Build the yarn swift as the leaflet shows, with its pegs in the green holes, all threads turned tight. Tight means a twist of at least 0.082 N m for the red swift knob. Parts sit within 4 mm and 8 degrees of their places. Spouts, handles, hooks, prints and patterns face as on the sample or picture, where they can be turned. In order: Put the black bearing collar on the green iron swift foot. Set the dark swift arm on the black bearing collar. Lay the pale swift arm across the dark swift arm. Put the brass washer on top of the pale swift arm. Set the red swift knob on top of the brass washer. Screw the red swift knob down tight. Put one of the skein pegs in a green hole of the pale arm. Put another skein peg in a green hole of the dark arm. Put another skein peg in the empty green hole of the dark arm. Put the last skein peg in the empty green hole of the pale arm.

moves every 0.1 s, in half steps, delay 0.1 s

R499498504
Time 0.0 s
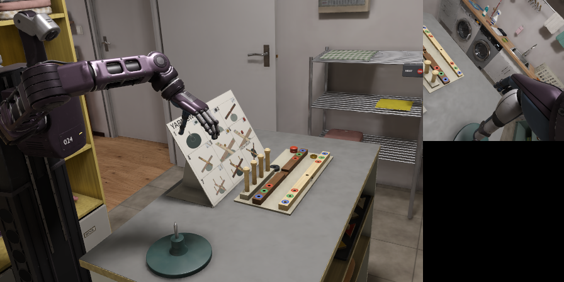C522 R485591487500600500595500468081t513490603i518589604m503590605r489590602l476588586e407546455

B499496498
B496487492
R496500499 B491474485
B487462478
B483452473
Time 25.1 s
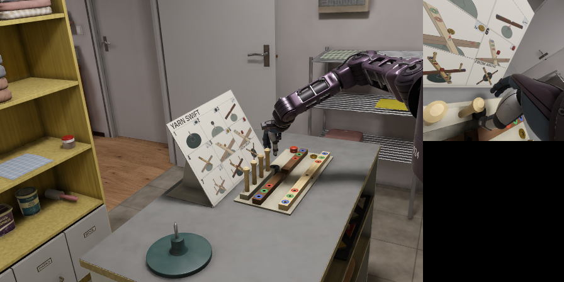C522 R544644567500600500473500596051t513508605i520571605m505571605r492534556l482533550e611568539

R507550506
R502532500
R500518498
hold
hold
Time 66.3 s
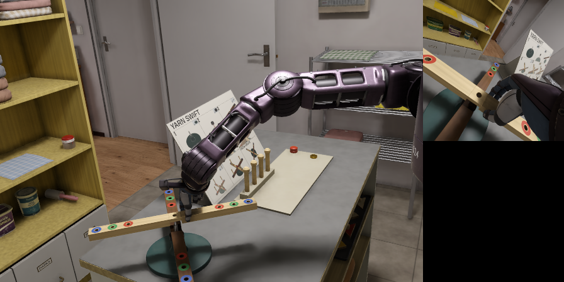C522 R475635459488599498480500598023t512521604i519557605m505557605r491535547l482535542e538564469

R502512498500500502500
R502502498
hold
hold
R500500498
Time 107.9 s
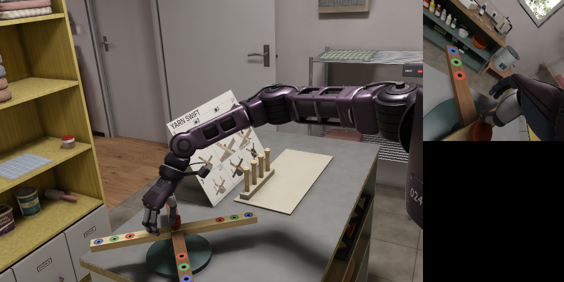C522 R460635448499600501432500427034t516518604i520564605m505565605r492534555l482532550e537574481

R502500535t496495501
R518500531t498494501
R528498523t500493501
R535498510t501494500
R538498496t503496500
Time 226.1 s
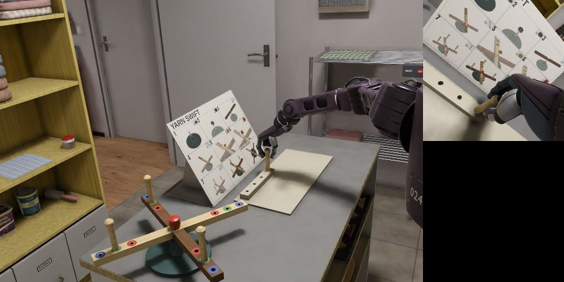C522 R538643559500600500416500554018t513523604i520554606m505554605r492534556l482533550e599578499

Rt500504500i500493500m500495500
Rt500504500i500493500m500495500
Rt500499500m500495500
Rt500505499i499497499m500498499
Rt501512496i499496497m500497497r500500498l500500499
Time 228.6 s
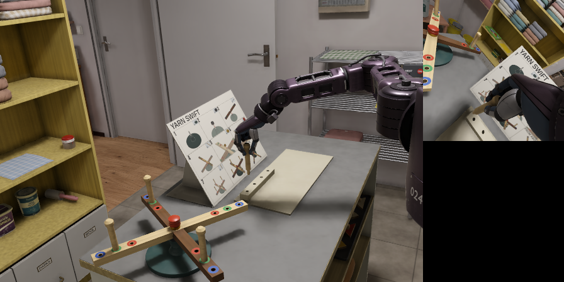C522 R517619512500600501404499528007t513528604i520546605m504549605r491535548l482535543e606563499

R450476391498480500500
R452480393498482500500
R455484398500482500500
R456492404500484500500
R462504414500484500500
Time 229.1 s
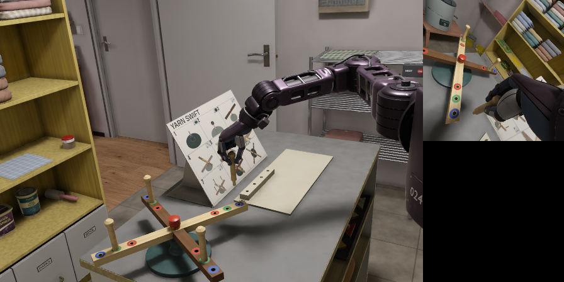C522 R505614487500600500401500513007t513528604i520546605m504549605r491535548l482535543e595563501

R473520439498488500500
R484530462
R494526482
R497516493
R500506498
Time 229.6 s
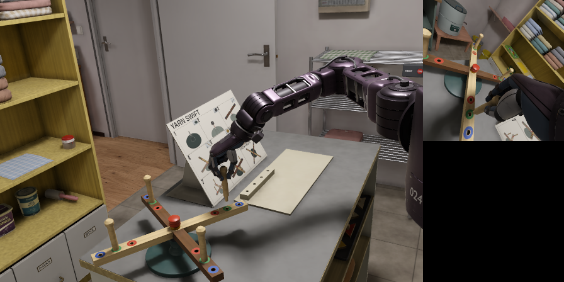C522 R500618476500600500400500506007t513528604i520546605m504549605r491535548l482535543e585563501

hold
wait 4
R502500500
hold
hold
hold
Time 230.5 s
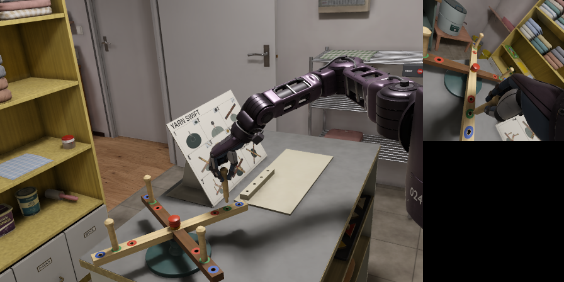C522 R500619476500600499400500506007t513528604i520546605m504549605r491535548l482535543e585563501

R501506496502498502500
R501512494503498503500
R504516493503500505500
R504516493
R503510495502500502500
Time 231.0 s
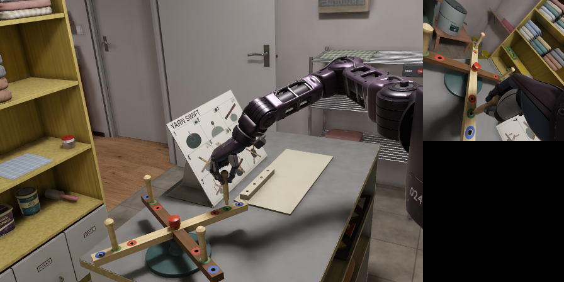C522 R501622476498600501400498506007t513528604i520546605m504549605r491535548l482535543e585563501

R501504496
Rt501514496r500501499l500501499
hold
hold
hold
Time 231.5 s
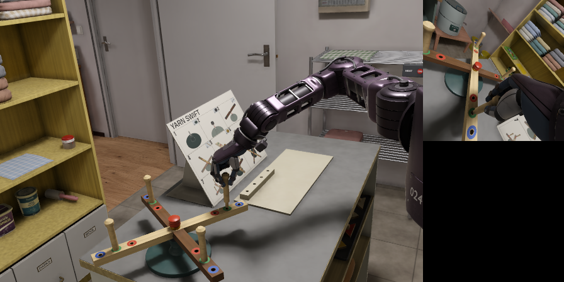C522 R501623476497600501400497505007t513528604i520546605m504549605r491536547l482536543e586563501

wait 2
R498504498
R501510496
R501514496
R502514498500500502500
R504512501499500504500
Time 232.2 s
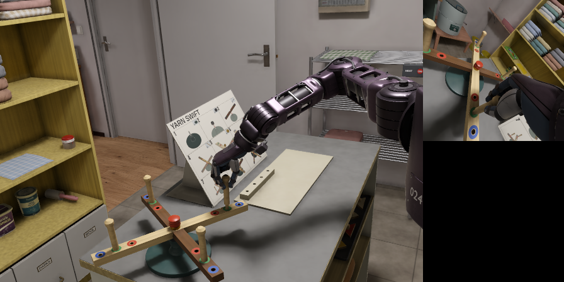C522 R501625475497600501400497505007t513528604i520546605m504549605r491536547l482536542e585563501

R506512501497500505500
R506512499497500505500
R504512499497500505500
R502508498
hold
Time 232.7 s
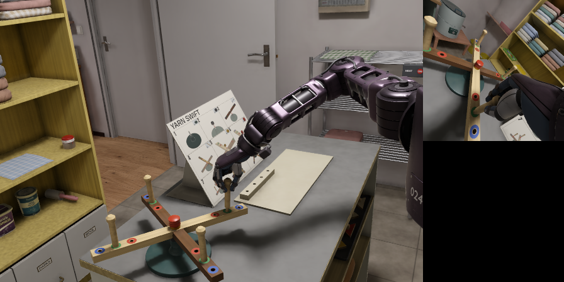C522 R502627476493600499400493506007t512528604i520546605m504549605r491536547l482536542e587563501

hold
R498508498t501517493i498491496m500489495
R498516498t502525488i497487494m500486492l500499501
R498520498t503526488m500485492
R498522498t503526488i496488495m500484491e494508499
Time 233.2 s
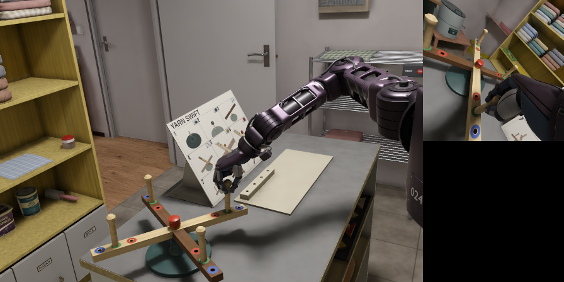C522 R502629476492600499400492506004t512530604i521543604m504550605r491536547l481535543e587564501

R498522498m500481491e495510497
R498520498i497492497m500481490
R498514498i498494497m500483491l501500499
Rt502522490i499494497m500481491
hold
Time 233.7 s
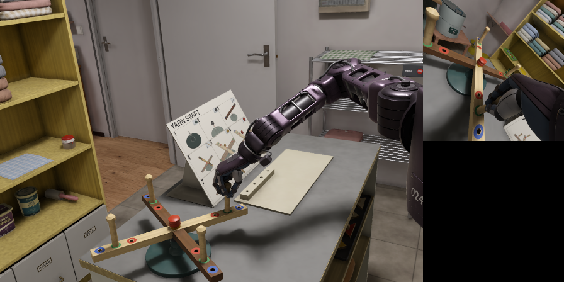C522 R502632475492600499400492505000t513532603i519538603m501550605r491536547l482535543e586565501

Rt500521490m503481490
R502506500
R502502500t499511496i497497499m501490496
R500496500501502496500t500499500i499500500m497499500
R500490500503502495500t499497500i500502499m496502500
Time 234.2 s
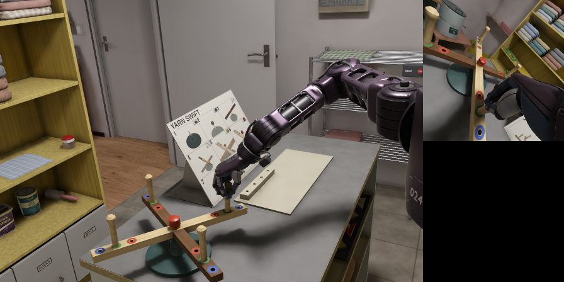C522 R501632475492600499400492505000t514533603i521539604m504549605r491536546l482535542e585565501

R500484498503500495500t500495500i502503499m498504499
R499482496503500495500t499489500i504514501m499510499r500500501l500499501
R497482495503500495500t499485501i501517502m500512499r500497503l500499503
R497486495t499490501i500515502m502509500r500498505l500499505
Rt499496501i498509501m504501500r500499503
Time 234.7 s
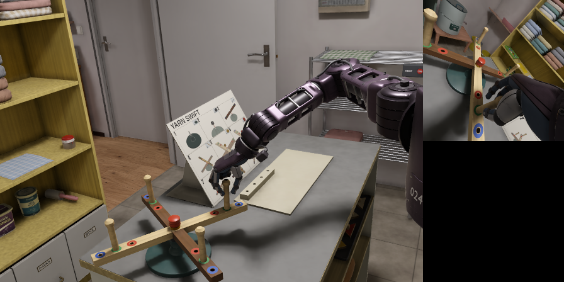C522 R501629476497600501400497506025t513520604i523553604m501561605r491534549l482534544e584565501

Ri498504501r500500502
Ri498502500r500501503
Rl500500501
R498496498r500501503l500500501
R498482498r500500502l500500501
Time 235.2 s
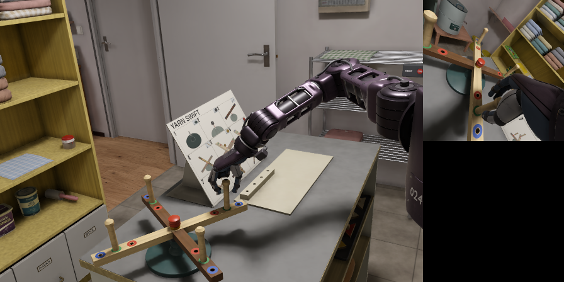C522 R501628475497600501400497506029t513519604i520560605m505560605r491534553l481533548e584564501

R500466498l501500501
R500452498
R500444500500500498500r500499501l501500501
R499448504499500496500
R500460508497500493500
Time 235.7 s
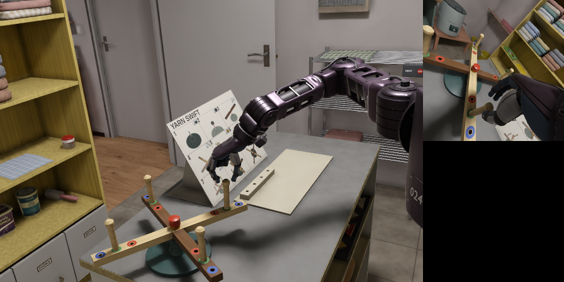C522 R501618476498600501400498506029t513519604i520560605m505560605r492534555l482533549e586564501

R499478506l500499501
R500490502
hold
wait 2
Rt500505500i500496500m500496500
hold
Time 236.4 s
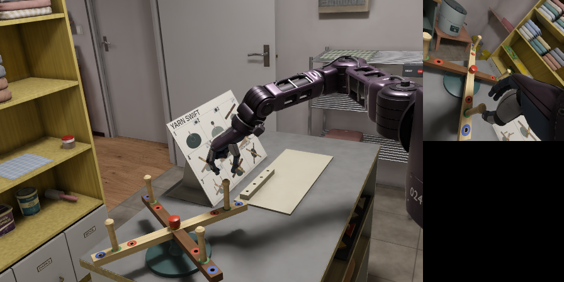C522 R501614477500600500400500506029t513519604i520560605m505560605r492533556l482532550e587563501

Rt500505500i500496500m500496500
Rt500504500i500496500m500496500
Rt500504500i500496500m500496500
Rt500504500i500496500m500496500
Rt500504500i500496500m500496500
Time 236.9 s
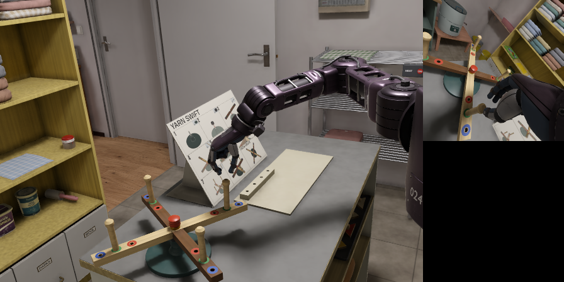C522 R501614477500600500400500506016t513525605i520554605m505554605r492533556l482532550e587563501

Rt500504500i500496500m500496500
Rt500504500i500496500m500496500
Rt500505500i500496500m500496500
Rt500505500i500496500m500496500
Rt500505500i500495500m500496500
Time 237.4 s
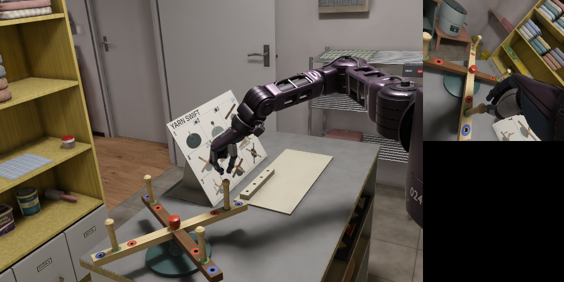C522 R501614477500600500400500506004t513531605i520548605m505548605r492533556l482532550e587563501

Rt500504500i500495500m500496500
Rt500502500i499497500
Rt500507498i499497499m500497499r500500499l500500499
Rt501515494i498493497m500494497r500500498l500500498
Rt501516494i498493497m500494497r500500497l501500498
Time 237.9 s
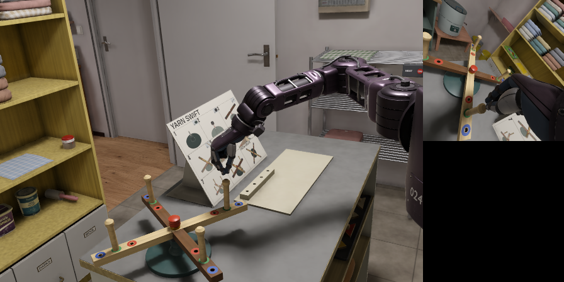C522 R501614477500600500400500506000t513536605i520543605m505543605r492533556l482532550e587563501

Rt501505498i499498499m500498499l501501498
Rt500503499m500499499r500500497l501501498
R500502498l500500498
R502510498l500500498
R504520501r500501499l500501499
R504524501m500498500
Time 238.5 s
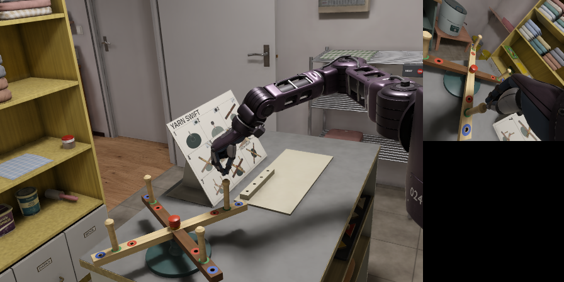C522 R501616477500600500400500506000t513537604i520543605m505544605r492533551l482533546e587563501

R502522498500500502500
R500518498
R502516498499500504500
R502514498497500505500
R503514497497500505500
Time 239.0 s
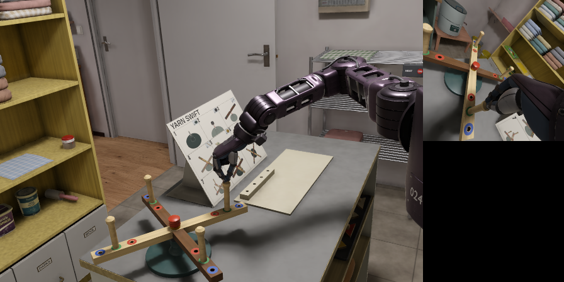C522 R502621477498600499400498506000t513537604i520543605m505543605r492534551l482534546e587563501

R503514497497500505500
R503516497t501508498i499496499m500498499l500499501
R502514498500500502500t501508497
R500514500r500500501
hold
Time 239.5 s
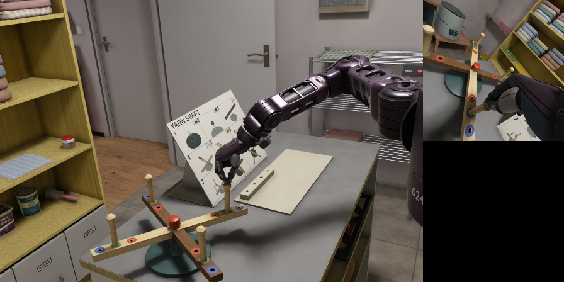C522 R502622477494600498400494506000t513537605i520543606m505543604r492534551l482533546e589563501

hold
hold
R494502499501500494500
R491492496504500491500
R489474493504500491500
R489458493504502493500
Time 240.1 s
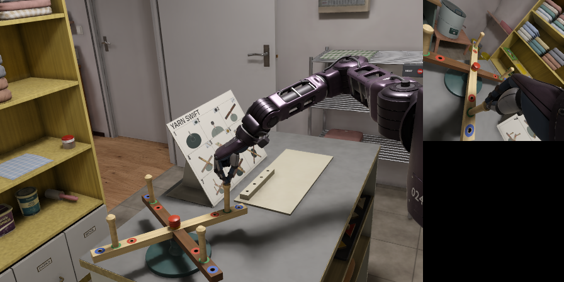C522 R502621477497600498400497505000t513537604i520543606m505543605r492534552l482533547e588563501

R473450500503504497500t501508497i499496498m499497498
R449454509502506498500t501509497i499495498m499496498r500500499
R418468519500510500500t501511496l500501499
R394484526500512500500t501512496i498494498m500496498r500501499
R383496527500514500500t501512495m500495497r500501499
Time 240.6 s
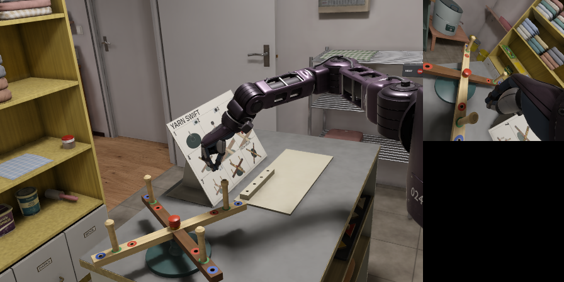C522 R492612479500600500400500510000t513538604i520543605m505543605r492534551l482533546e579563500

R379500529502514500500t501512495i498493497r500501499l501500499
R379500529502514502500t500504498i499496498m500498499r500500498l500501498
R379500530502514502500t500502499i499497499m500499500l500500499e392500453
R385504528502514502500t501502499i499498499m500499500r499500500e394498444
R396506526502514502500r500500501l501499501e399500437
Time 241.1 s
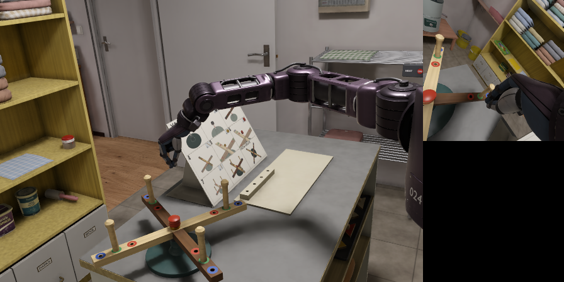C522 R463611486501600499402501521000t513538604i520543605m505543605r492535549l482535544e553565493

R424516518502510502500
R454522512502506500500r500500501
R482518506l500500501
R495506503502502502500
hold
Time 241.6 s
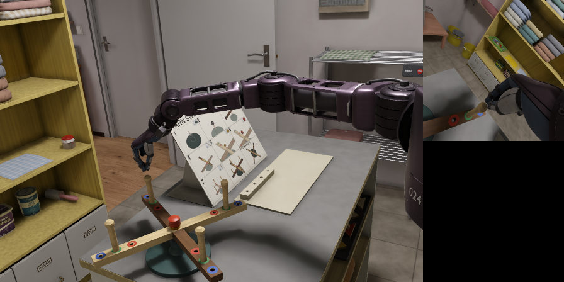C522 R446615490501600499404501527000t513538604i520543605m505543605r492535550l482534546e536566481

hold
hold
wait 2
R505498497
hold
hold
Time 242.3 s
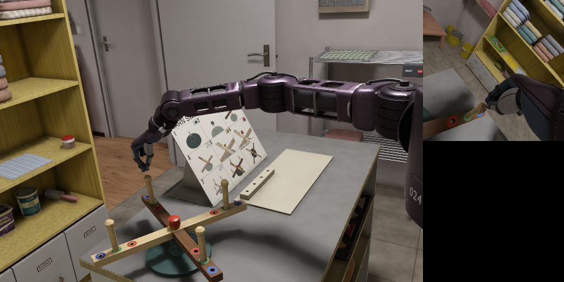C522 R446615491500600500404500528000t513538604i520543605m505543605r491535551l482534546e536566481

Rt500503498
hold
Ri500498500
R502504498t500503499
R505514497
R505522497i499498499
R504522499500500498500
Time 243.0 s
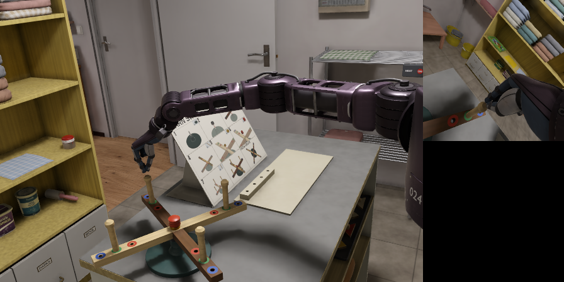C522 R447616491500600500404500528000t513537604i521543606m505543605r491535551l482534546e536566481

R502520500498500498500
R502518502495500497500
R502516502495500497500
R503514505495500497500
R505514505497500497500
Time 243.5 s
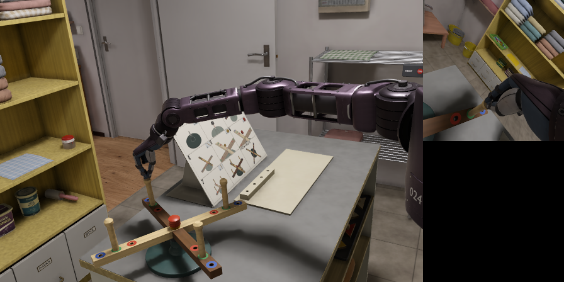C522 R447621491502600497404502528000t513537604i520543605m505543605r491535551l482534546e535568480

R503512503
hold
hold
R502512498500500498500
hold
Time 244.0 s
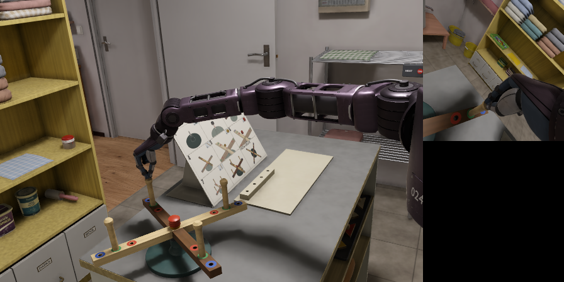C522 R447622492502600495404503528000t512536604i520541605m505542605r491535551l482534546e534569479

hold
R503502497504500499500
R506490493508500502500t500503498i501501500
R506472491509500504500
R505456487
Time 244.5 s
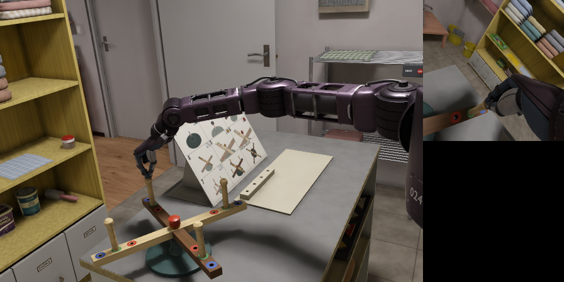C522 R447621492501600498404502528000t513537603i521543605m505543605r491535551l482534546e536569480

R499448469
R490452444502498500500i499499500
R478468413e478482481
R472486394500496500500i499498500e468488470
R469496382e460492460
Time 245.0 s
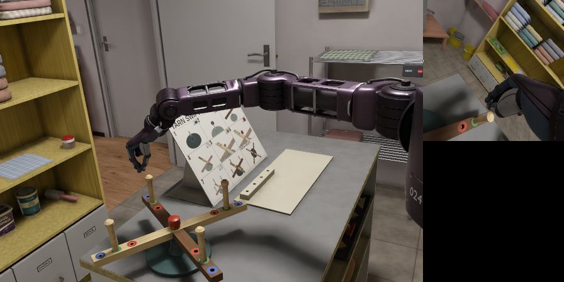C522 R445611480500600501404500527000t513537603i521543605m505543605r491535551l482534546e535564480

R470498379500496500500
R470498377500496500500i499498499
R470500379500496500500
R470502385
R474508394500498500500
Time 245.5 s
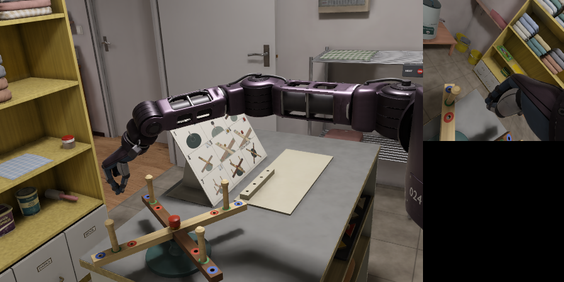C522 R436611450500600500403500524000t513537603i520543605m505543605r491535551l482534546e525563468

R482516424500498500500
R490522453
R497516479
hold
Ri499498499
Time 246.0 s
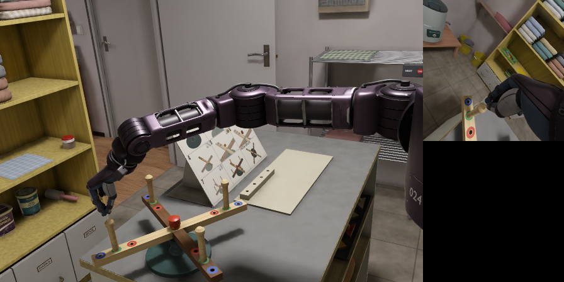C522 R433615437501600500403500523000t513537603i520543605m505543605r491535551l482534546e518566457

hold
hold
R504510499
R506520499e500504502
R504526499e502508500
R502520500e498506498
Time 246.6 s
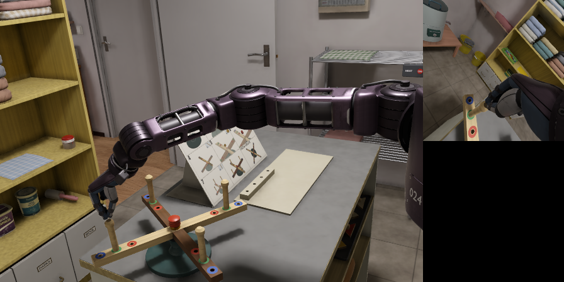C522 R433618437500600500403500523000t512537603i520543605m505543605r491535551l482534546e518566457

R500518500503500497500
R500516500503500495500
R498516498503498495500t500504499
R498516500503500495500
R500514500
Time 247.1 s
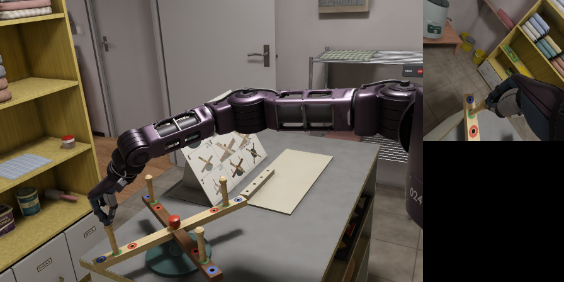C522 R432622437503600502403503523000t512536603i520542605m505543605r491535551l482534546e517568455

Rt500504499
Rt500504499
hold
Rt500504499
R506508501500500500500t500501499i501503501m500502500
R509498504499500504500t500488501i503514503m500513502r500500502l500500501
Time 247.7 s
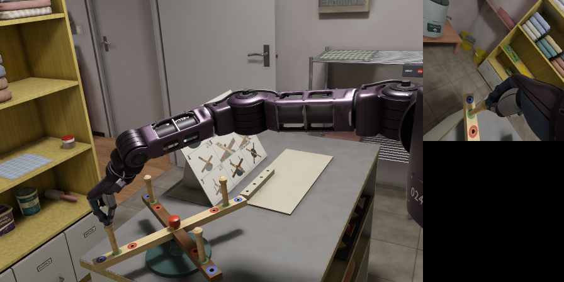C522 R432622437504600502403503523000t512536604i519541604m505543605r491535551l482534546e517568453

R511484507497500505500t500474501i502522502m500520501r500499504l500500502
R509466504497500505500t500472500i501524501m500522500l500500502
R510446502i500522498m500518499r500499503
R516430503500498502500t500491499i499512498l500500501
R532428513i499506499m500505500l500500501
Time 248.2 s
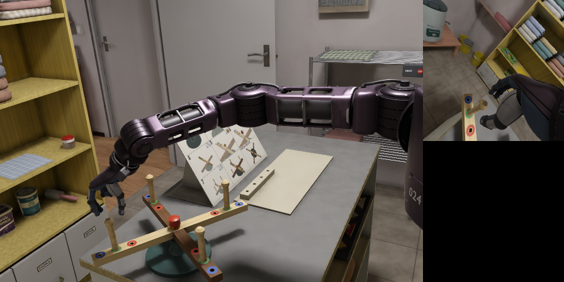C522 R434614438500600500403500523047t512509604i521568605m505568605r492534555l482534548e519565459

R552432526500498502500i499501500
R575444539500496500500e558470580
R592458549
R601468551500496498500t501501501
R605472554500494498500
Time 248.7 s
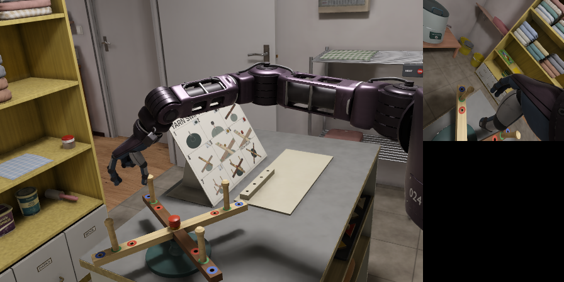C522 R449601447499600501402499521052t512507604i520571605m505571605r492534555l482534549e530559474

R607474554
R608476557498494500500
R607476554
R601478553500494498500
R587480544
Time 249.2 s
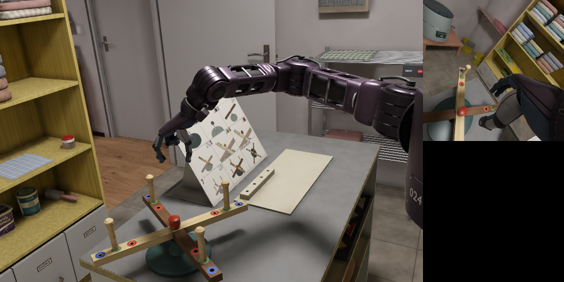C522 R474595460499600500401499517051t512508605i520571605m505571606r492534555l482534549e552560492

R564486533500496498500
R541492519
R519496508
hold
hold
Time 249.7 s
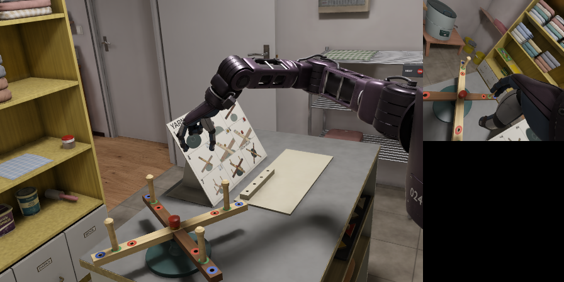C522 R486592467499600500401499514051t512508605i520571605m505571606r492534555l482534549e566562498

hold
hold
hold
R498500498
hold
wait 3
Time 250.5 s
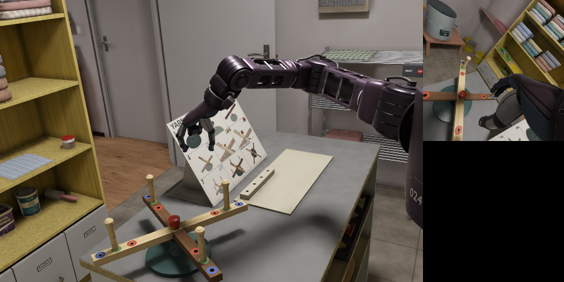C522 R486592467500600500401500514051t512508605i520571605m505571606r492534555l482534549e566562498

hold
hold
hold
hold
hold
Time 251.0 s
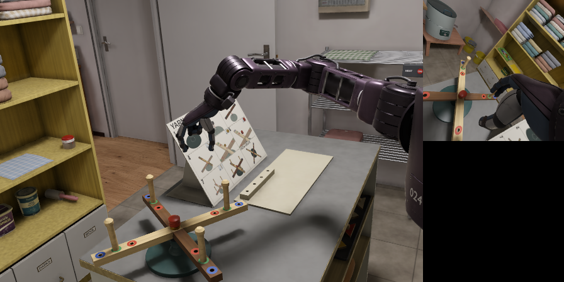C522 R486593467500600500401500514051t512508605i520571605m505571606r492534555l482534549e566562498

hold
